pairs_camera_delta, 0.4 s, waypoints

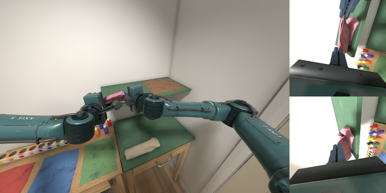R -89 -12 478, -55 -23 80, 8 94 32, 2. L -186 14 441, -12 -31 94, 7 94 32, 3. Base. Head -12 30. Camera 1460, 0 -87 -50

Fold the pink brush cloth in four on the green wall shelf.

R: position x=+0 y=-44 z=-34 rotation rx=-3.5 ry=+0.9 rz=-1.5 grip=-2 | L: position x=-2 y=-45 z=-31 rotation rx=-3.7 ry=+0.9 rz=-1.5 grip=-3 | base forward=+1 left=+0 turn_left=+0.0 | head pan=+0.0 tilt=+0.1
